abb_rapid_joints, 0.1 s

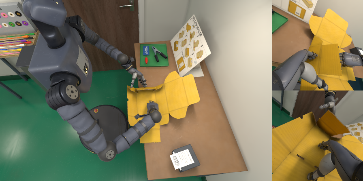R joints 28 38 -47 89 79 -63 -63, 458 -146 866, 2 2 -100, 4 100 2, 96, tips 16 -9 123, 21 106 124, 4 105 125, -13 106 122, -28 104 102. L joints 5 39 -43 119 29 -43 96, 404 33 939, -3 -88 -47, -88 -20 44, 96, tips 15 12 123, 21 -104 125, 3 -103 125, -12 -107 121, -28 -103 103. Torso joints 830. Base. Camera 360 -575 1901, 2 51 -86, 99 -10 -4
T_ROB_R: MoveAbsJ [27.6,38.5,-46.9,89.3,79.4,-63.2,-63.4], vmax, fine, tool0;
T_ROB_R: g_MoveTo 96.0;
T_ROB_R: Set_thumb [16.0,-9.2,122.6];
T_ROB_R: Set_index [20.5,106.1,123.8];
T_ROB_R: Set_middle [4.0,105.3,125.3];
T_ROB_R: Set_ring [-12.8,106.4,121.6];
T_ROB_R: Set_little [-28.1,104.4,102.2];
T_ROB_L: MoveAbsJ [4.5,38.6,-42.9,118.7,29.5,-43.0,96.3], vmax, fine, tool0;
T_ROB_L: g_MoveTo 96.0;
T_ROB_L: Set_thumb [15.4,12.3,123.0];
T_ROB_L: Set_index [20.8,-104.4,124.7];
T_ROB_L: Set_middle [3.2,-102.7,124.5];
T_ROB_L: Set_ring [-12.2,-106.9,121.3];
T_ROB_L: Set_little [-27.5,-103.4,102.7];
Set_torso [830.2];
Set_base [0.0,0.0,0.0];

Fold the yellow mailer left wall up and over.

T_ROB_R: MoveAbsJ [27.9,38.0,-47.8,88.6,78.3,-63.9,-62.6], vmax, fine, tool0;
T_ROB_R: Set_thumb [15.9,-7.2,123.5];
T_ROB_R: Set_middle [5.1,103.9,127.2];
T_ROB_L: MoveAbsJ [-0.6,47.7,-40.9,118.6,38.8,-25.3,94.3], vmax, fine, tool0;
T_ROB_L: Set_thumb [15.4,12.3,123.2];
T_ROB_L: Set_index [20.7,-106.4,123.9];
T_ROB_L: Set_middle [4.8,-107.6,125.2];
T_ROB_L: Set_ring [-12.2,-107.1,121.3];
T_ROB_L: Set_little [-27.8,-104.9,102.3];
Set_torso [829.0];
Set_base [0.1,0.0,-0.1];
